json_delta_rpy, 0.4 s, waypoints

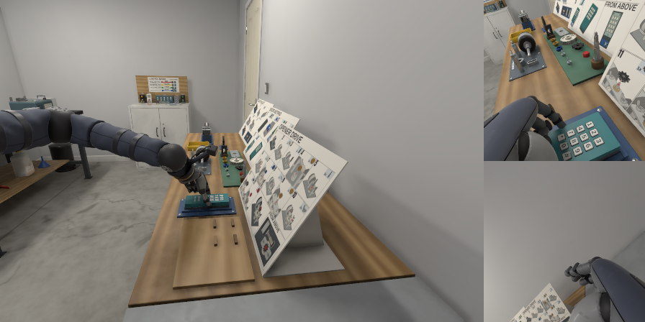R 434 -92 348, 5 100 6, 100 -5 4, 96, tips 15 -12 123, 21 106 124, 4 106 125, -13 107 122, -28 104 102. L 468 660 35, 36 7 -93, 22 -98 1, 34, tips 16 -13 124, 15 -79 125, 6 -45 63, -10 -43 56, -22 -42 51. Camera 629 -11 409, -7 94 -34, 100 8 2

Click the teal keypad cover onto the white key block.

{"right": {"position": {"x": -0.1, "y": -0.1, "z": -0.2}}, "left": {"position": {"x": 0.1, "y": 0.1, "z": -2.2}, "grip": 0.19, "thumb": {"thumb_x": 1.8, "thumb_y": -22.7, "thumb_z": -4.4}, "index": {"index_x": 2.0, "index_y": 22.2, "index_z": -4.5}, "middle": {"middle_x": 0.0, "middle_y": -0.1, "middle_z": 0.0}, "ring": {"ring_x": -0.1, "ring_y": -0.3, "ring_z": -0.2}, "little": {"little_x": 0.4, "little_y": 0.0, "little_z": 0.0}}}
